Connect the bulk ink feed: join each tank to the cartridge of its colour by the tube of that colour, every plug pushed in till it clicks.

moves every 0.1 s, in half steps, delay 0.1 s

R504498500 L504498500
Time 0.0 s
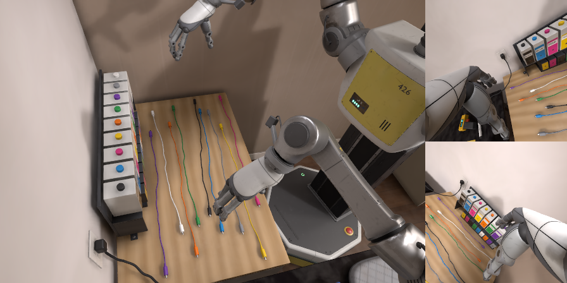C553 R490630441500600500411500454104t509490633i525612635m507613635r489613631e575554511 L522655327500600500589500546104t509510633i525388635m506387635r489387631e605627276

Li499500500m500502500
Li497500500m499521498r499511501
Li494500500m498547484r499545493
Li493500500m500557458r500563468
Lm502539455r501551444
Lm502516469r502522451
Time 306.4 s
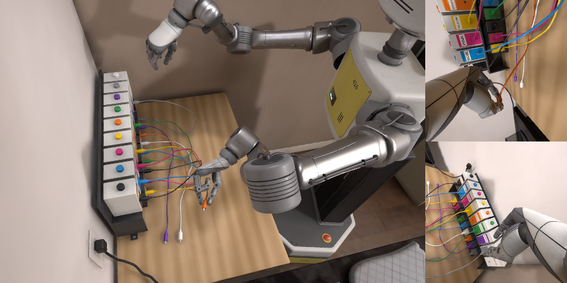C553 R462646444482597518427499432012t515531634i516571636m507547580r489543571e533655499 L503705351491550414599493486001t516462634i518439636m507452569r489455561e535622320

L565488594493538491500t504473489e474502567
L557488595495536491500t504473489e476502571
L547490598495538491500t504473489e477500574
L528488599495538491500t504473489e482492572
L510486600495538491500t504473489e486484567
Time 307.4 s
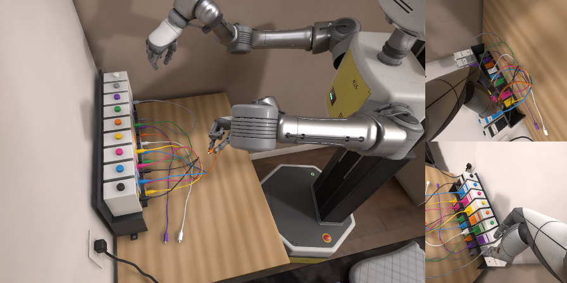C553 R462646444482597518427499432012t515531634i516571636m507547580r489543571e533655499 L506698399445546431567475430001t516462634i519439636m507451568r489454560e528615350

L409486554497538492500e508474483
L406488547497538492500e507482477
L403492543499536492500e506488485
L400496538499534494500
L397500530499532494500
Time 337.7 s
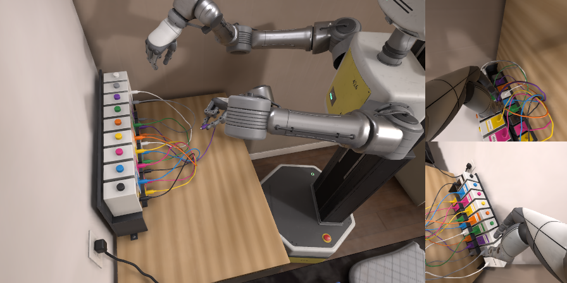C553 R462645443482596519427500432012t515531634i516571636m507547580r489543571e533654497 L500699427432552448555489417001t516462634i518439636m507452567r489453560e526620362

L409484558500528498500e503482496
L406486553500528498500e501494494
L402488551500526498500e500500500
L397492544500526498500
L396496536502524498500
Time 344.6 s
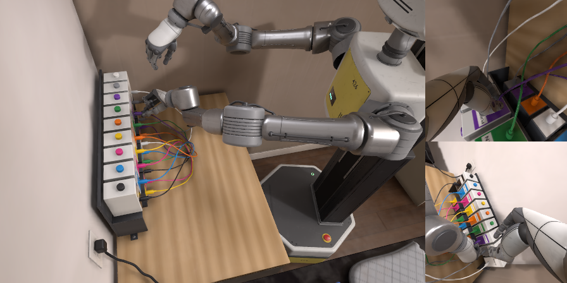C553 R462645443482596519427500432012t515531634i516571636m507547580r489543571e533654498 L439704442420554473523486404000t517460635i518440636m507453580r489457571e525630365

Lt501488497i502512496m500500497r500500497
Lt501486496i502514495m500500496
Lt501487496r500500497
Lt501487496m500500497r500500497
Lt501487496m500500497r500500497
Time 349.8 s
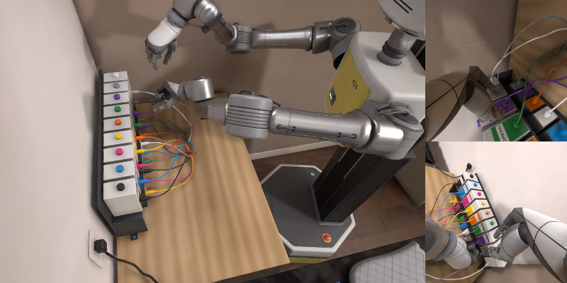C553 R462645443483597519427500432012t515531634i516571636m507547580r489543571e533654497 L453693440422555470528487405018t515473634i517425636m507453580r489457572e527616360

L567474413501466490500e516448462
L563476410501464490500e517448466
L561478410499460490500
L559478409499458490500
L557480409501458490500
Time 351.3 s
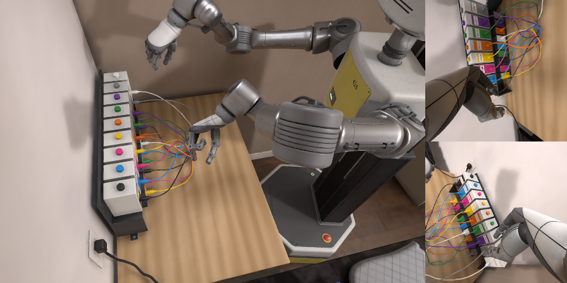C553 R462645443483597519427500432012t515531634i516571636m507547580r489543571e533654497 L500679370493570429591475467018t515473634i517425636m507453580r489457572e545589324

L555490401499462490500e543494439
L554496403501464490500e545500438
L554502407501468492500e547504438
L548514420501474494500e536512449
L540522435499478494500
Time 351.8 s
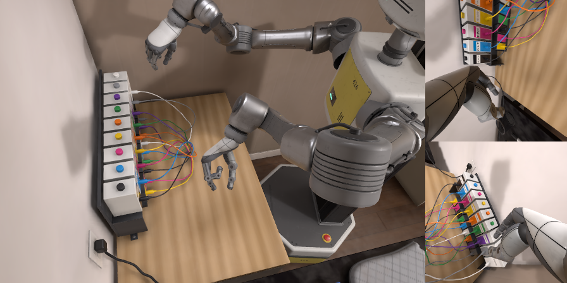C553 R462645443483597519427500432012t515531634i516571636m507547580r489543571e533654497 L514678345520571432595469496018t515473634i517425636m507453580r489457572e557587307

L522516463
hold
L502500500
hold
hold
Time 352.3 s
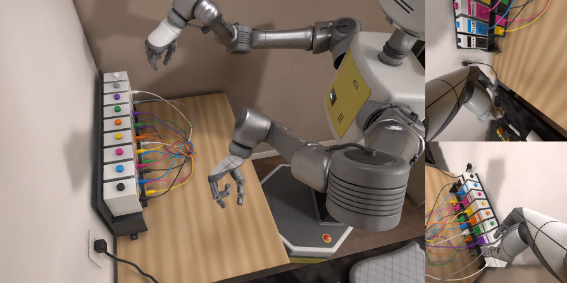C553 R462645443483597519427500432012t515531634i516571636m507547580r489543571e533654497 L519681337529570434594466505018t515473634i517425636m507453580r489457572e561589301

hold
hold
hold
hold
hold
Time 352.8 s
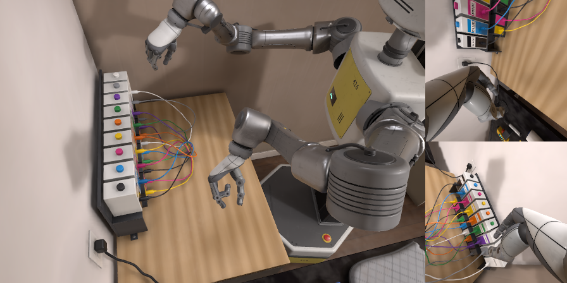C553 R462645443483597519427500432012t515531634i516571636m507547580r489543571e533654497 L520681336529570434594466505018t515473634i517425636m507453580r489457572e561589301

hold
hold
hold
hold
hold
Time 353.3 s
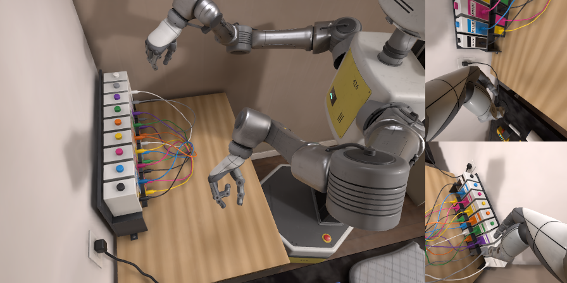C553 R462645443483597519427500432012t515531634i516571636m507547580r489543571e533654497 L519681336529570434594466505018t515473634i517425636m507453580r489457572e561589301

done
